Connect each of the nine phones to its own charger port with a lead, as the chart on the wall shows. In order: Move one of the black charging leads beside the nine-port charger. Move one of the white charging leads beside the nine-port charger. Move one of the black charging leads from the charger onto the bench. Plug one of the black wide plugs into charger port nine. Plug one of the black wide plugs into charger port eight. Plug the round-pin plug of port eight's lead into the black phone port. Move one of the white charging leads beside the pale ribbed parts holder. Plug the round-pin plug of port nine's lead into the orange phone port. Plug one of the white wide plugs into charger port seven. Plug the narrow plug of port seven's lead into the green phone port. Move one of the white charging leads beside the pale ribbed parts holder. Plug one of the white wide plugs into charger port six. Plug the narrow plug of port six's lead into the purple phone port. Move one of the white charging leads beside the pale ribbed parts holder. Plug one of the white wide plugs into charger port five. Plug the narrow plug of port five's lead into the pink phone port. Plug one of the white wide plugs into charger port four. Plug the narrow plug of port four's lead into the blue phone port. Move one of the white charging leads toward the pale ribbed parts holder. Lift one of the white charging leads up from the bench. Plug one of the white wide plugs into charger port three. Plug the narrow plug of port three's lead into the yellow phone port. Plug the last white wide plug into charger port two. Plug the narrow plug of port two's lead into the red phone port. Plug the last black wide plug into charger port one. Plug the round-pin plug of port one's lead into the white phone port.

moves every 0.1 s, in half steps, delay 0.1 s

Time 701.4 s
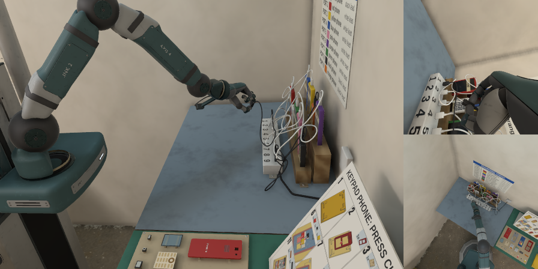C528 R539615509565576492546469583000t517537606i518558608m507545563e440519458

R541478517477486471500
R543480517478486469500
R546480519478488469500
R548484520478488469500
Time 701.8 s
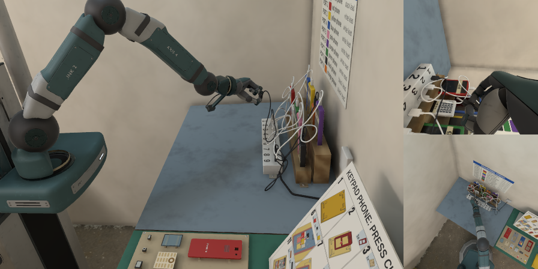C528 R548610513580559488532475592000t517537606i518558608m507545563e443522460

R555488518475490470500
R560492518476492469500
R567496517476494469500
R571500516477494471500
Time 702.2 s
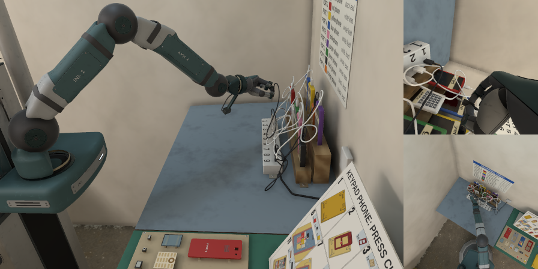C528 R560607517591538486521486597000t517537606i518558608m507545563e448529463

R566508512483498478500
R556514506489500485500
R543520500
R533524498499502497500
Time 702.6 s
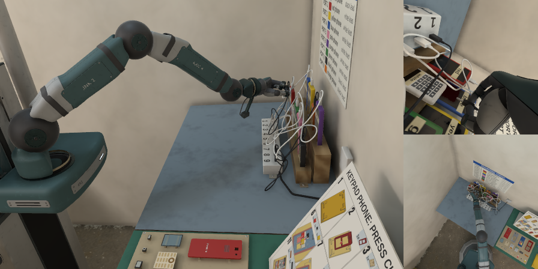C528 R574608518596523483518494598000t517537606i518558608m507545563e456540466

R520526498
R510526497
R503516499
hold
